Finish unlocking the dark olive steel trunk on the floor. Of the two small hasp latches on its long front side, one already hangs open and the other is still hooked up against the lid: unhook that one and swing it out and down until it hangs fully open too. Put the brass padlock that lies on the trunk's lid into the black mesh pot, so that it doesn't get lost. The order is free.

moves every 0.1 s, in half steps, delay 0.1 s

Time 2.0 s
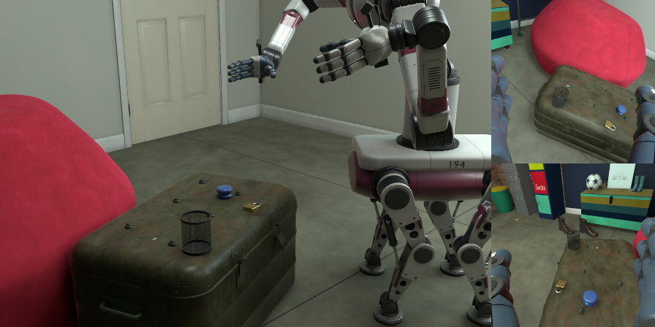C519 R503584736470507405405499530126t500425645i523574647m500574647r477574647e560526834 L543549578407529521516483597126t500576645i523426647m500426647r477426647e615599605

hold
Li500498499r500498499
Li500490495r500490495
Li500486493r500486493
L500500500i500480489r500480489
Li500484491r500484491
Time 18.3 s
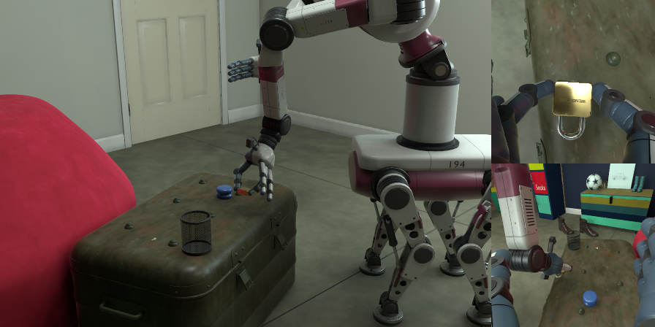C519 R503584736470507405405499530126t500425645i523574647m500574647r477574647e560526834 L495654656453571447424498565035t500528645i523417643m500475646r477418644e520536662

L463430429476510524500t500488496m500518494r500502501
L458444424476510526500t500488497r500503501e498484502
L454458418476512526500
L453474414474512527500r500502501
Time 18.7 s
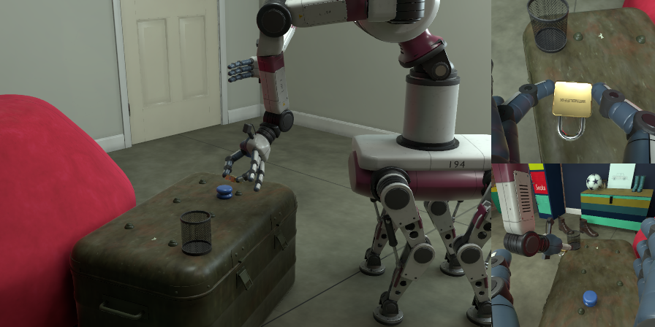C519 R503584736470507405405499530126t500425645i523574647m500574647r477574647e560526834 L486640640437551441430496571034t500527645i523417643m500475646r477420644e520532661

L451490408474512527500r500502501
L451500406474512527500
L450506404474512527500
L451508408476512526500
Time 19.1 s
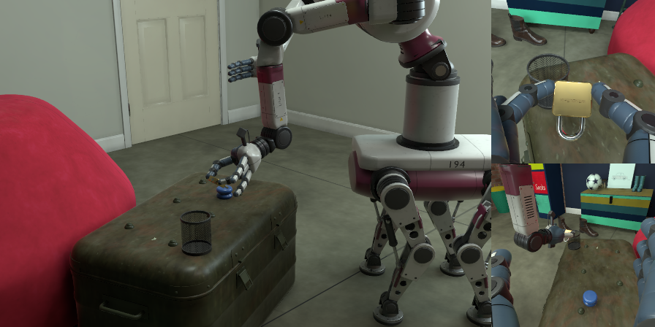C519 R503584736470507405405499530126t500425645i523574647m500574647r477574647e560526834 L475638621424527440437497578034t500527645i523417643m500475646r477422645e521544655

L456508416478512524500
L461506427482512520500
L468504439486510517500
L480504458491506513500
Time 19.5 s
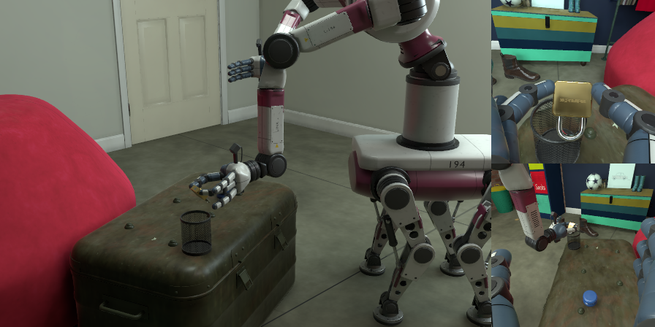C519 R503584736470507405405499530126t500425645i523574647m500574647r477574647e560526834 L465638602416503445445500584034t500527645i523417643m500475646r477422645e525559646

L492504481
L498500496498500500500
hold
hold
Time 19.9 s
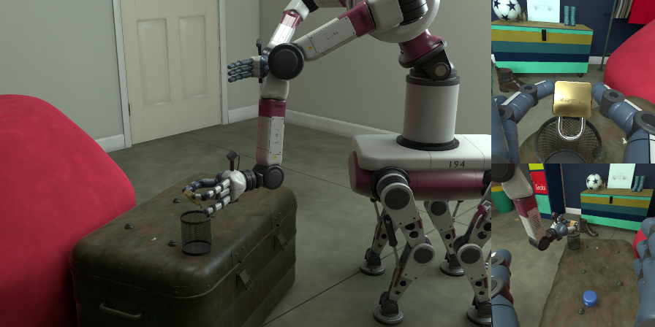C519 R503584736470507405405499530126t500425645i523574647m500574647r477574647e560526834 L463638600416500446446500584034t500527645i523417643m500475646r477422645e526561645

L500516498
L500530498
L502540498
L502540500
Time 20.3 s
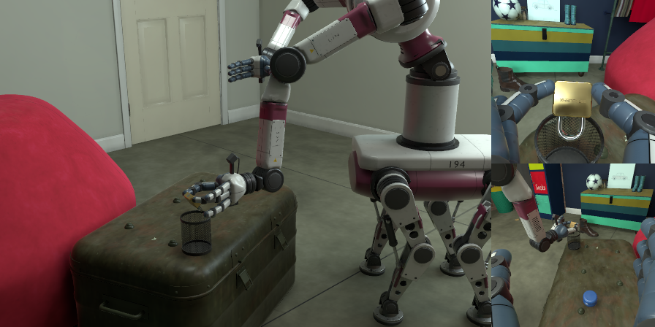C519 R503584736470507405405499530126t500425645i523574647m500574647r477574647e560526834 L463643600416500446446500584034t500527645i523417643m500475646r477422645e529567643

L506536501
L508532503
L509526505
L506520503t500491498m500514496
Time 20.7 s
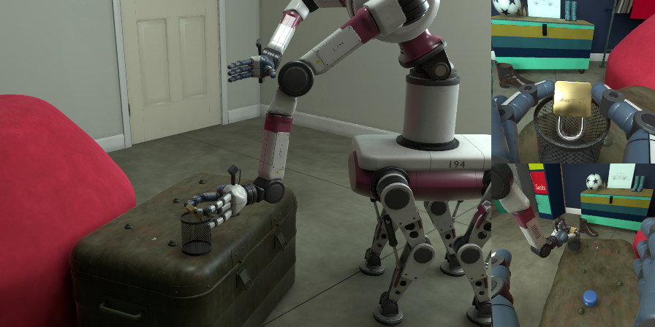C519 R503584736470507405405499530126t500425645i523574647m500574647r477574647e560526834 L465651600416500446446500584034t500527645i523417643m500475646r477422645e534575642

L502510502t500497499m500505499
Lt500501500m500499500
Lt500502500m500498500
Lt500503500m500497500
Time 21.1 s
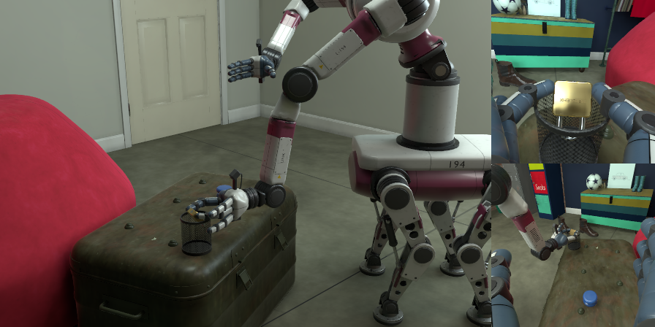C519 R503584736470507405405499530126t500425645i523574647m500574647r477574647e560526834 L465652600416500446446500584037t500528645i523417643m500473646r477422645e536576642

Lt500503500
Lt500503500i500492495m500497500r500490495
Li500487491r500486492
Li500486490r500486492
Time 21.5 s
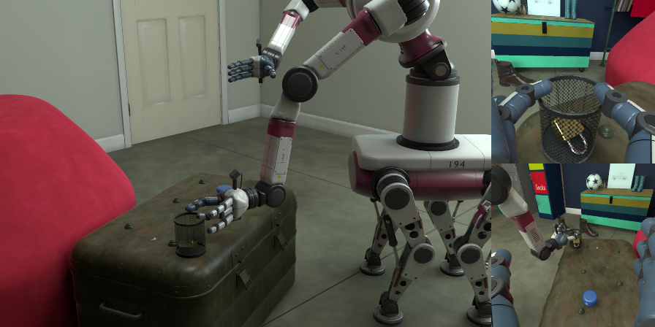C519 R503584736470507405405499530126t500425645i523574647m500574647r477574647e560526834 L465652600416500446446500584042t500531645i523414642m500471646r477418643e536576642

Li500488491r500487491
Li500492493r500488491
Li500495495
Li500497497r500494495
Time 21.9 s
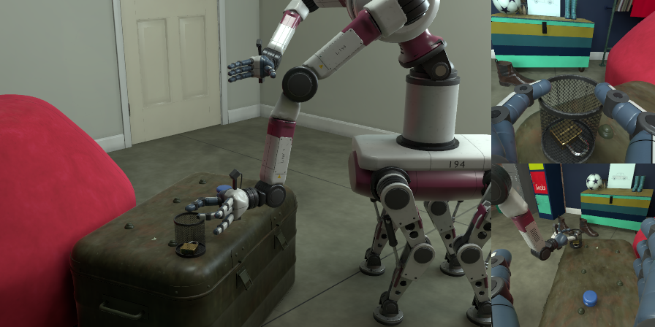C519 R503584736470507405405499530126t500425645i523574647m500574647r477574647e560526834 L465652600416500446446500584044t500532645i523400631m500470646r477401632e536576642

L500496500
L500472500502500498500e471460515
L500442500505502493500t500505500m500496500r500499499e446416523
L508416501507504489500t500513500m500487500
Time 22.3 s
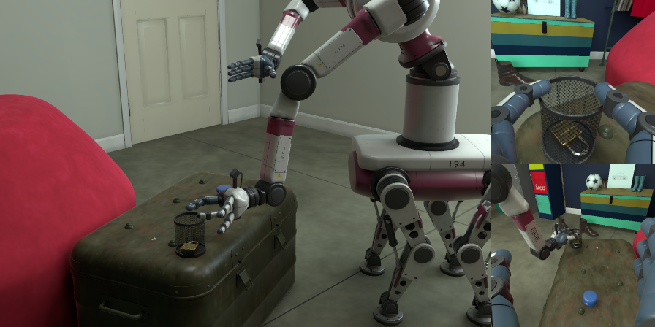C519 R503584736470507405405499530126t500425645i523574647m500574647r477574647e560526834 L465646601416503447447500585045t500532645i523397629m500469646r477398630e530567645

L521406506510506483500t500518500m500483500
L537404510514506479500
L552408513516506476500
L560420514516508474500
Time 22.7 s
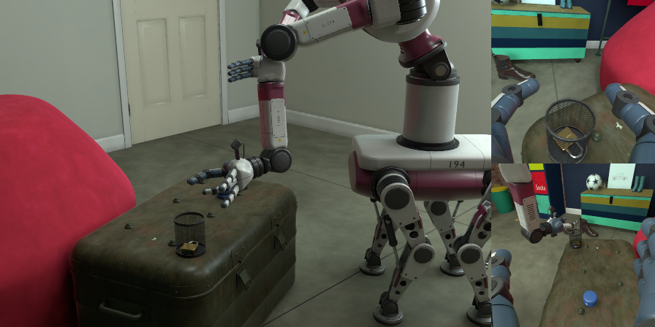C519 R503584736470507405405499530126t500425645i523574647m500574647r477574647e560526834 L471629603415518451450499587075t500547645i523397629m500454647r477398629e519538649

L558432514514508477500t500502500e491388515
L550444513512506479500e497410512
L537456510510504483500e501430506
L521476506
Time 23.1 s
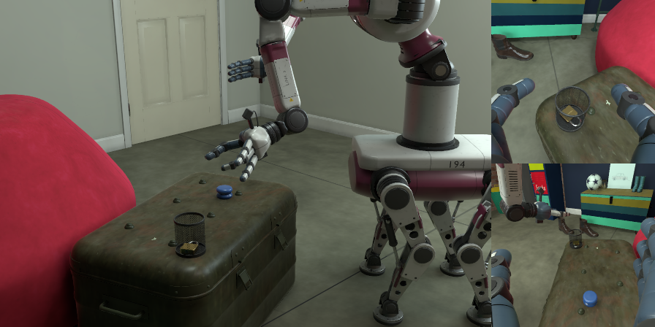C519 R503584736470507405405499530126t500425645i523574647m500574647r477574647e560526834 L482616606417537458455498589079t500550645i523397629m500453646r477398629e518518651

hold
L502500500
hold
hold
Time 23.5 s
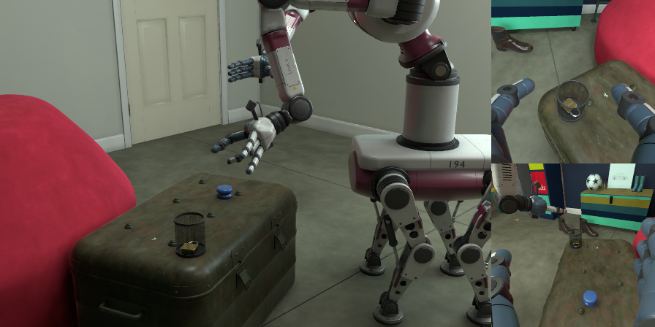C519 R503584736470507405405499530126t500425645i523574647m500574647r477574647e560526834 L484614606417539459455498589079t500550645i523397629m500453646r477398629e518516651

hold
hold
hold
hold
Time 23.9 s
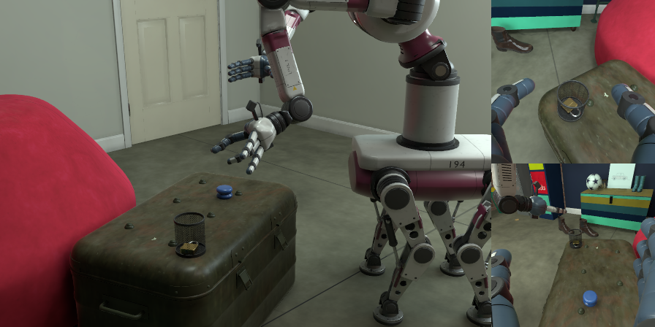C519 R503584736470507405405499530126t500425645i523574647m500574647r477574647e560526834 L484614606417539459455498589079t500550645i523397629m500453646r477398629e518516651

hold
hold
hold
hold
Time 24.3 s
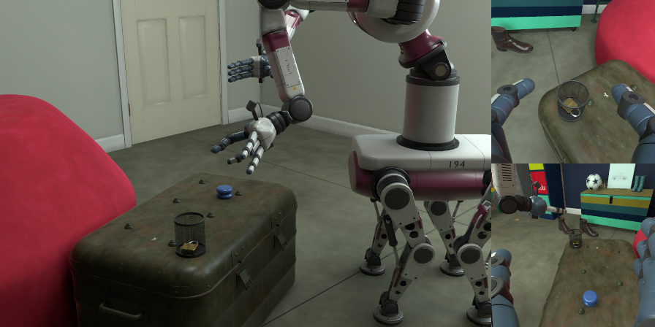C519 R503584736470507405405499530126t500425645i523574647m500574647r477574647e560526834 L484614606417539459455498589079t500550645i523397629m500453646r477398629e518516651

done
